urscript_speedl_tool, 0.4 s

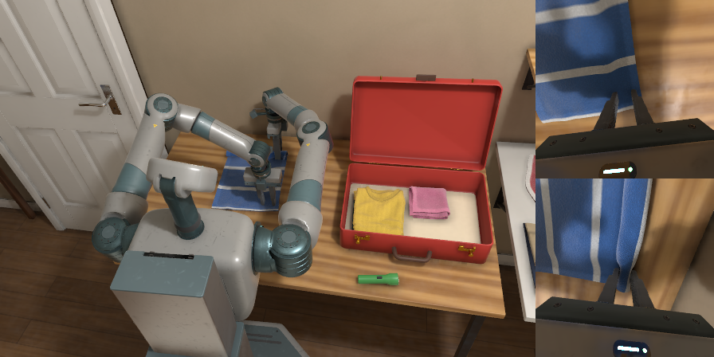R -100 1271 1363, -2 99 -12, 18 12 98, 27. L -143 1274 1111, 2 100 5, 98 -1 -18, 30. Base. Camera 2050, -8 72 69, 99 11 0

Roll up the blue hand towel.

speedl(in_tool([0.000, 0.000, 0.000, 0.00, 0.00, 0.00]), a=5) # right
rq_move(202) # right
speedl(in_tool([-0.007, -0.002, 0.000, 0.00, 0.00, 0.00]), a=5) # left
rq_move(195) # left
set_base([0.000, 0.000, 0.000])
